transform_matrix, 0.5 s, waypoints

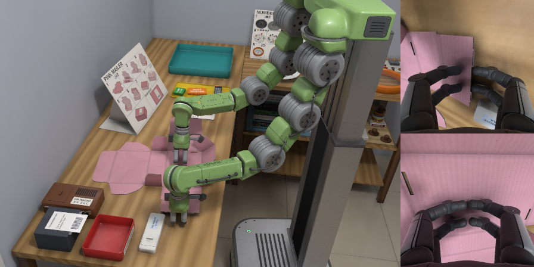R 493 -9 -2, 3 15 -99, 1 99 15, 1, tips 18 -8 127, 18 9 129, -18 10 130, -18 -8 128. L 486 271 6, 0 -36 -93, 3 93 -36, 17, tips 19 17 131, 18 -17 130, -18 -17 131, -18 17 130. Base. Camera 453 1321 1070, -2 -82 -57, -100 1 3
right matrix: -0.999 0.014 0.034 0.493 0.019 0.989 0.149 -0.009 -0.031 0.149 -0.988 -0.002; gripper: 0.001; thumb: 0.018 -0.008 0.127; index: 0.018 0.009 0.129; middle: -0.018 0.010 0.130; ring: -0.018 -0.008 0.128
left matrix: -1.000 0.026 -0.003 0.486 0.025 0.933 -0.359 0.271 -0.006 -0.359 -0.933 0.006; gripper: 0.017; thumb: 0.019 0.017 0.131; index: 0.018 -0.017 0.130; middle: -0.018 -0.017 0.131; ring: -0.018 0.017 0.130
base: 0.000 0.000 0.000

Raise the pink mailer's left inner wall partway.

right matrix: -1.000 0.013 0.018 0.486 0.016 0.985 0.172 -0.009 -0.015 0.172 -0.985 -0.021; gripper: 0.005; thumb: 0.019 -0.010 0.131; index: 0.018 0.010 0.130; ring: -0.018 -0.010 0.131
left matrix: -1.000 0.024 -0.006 0.486 0.025 0.946 -0.323 0.233 -0.002 -0.323 -0.946 0.013; gripper: 0.018; index: 0.018 -0.017 0.131; ring: -0.018 0.017 0.131
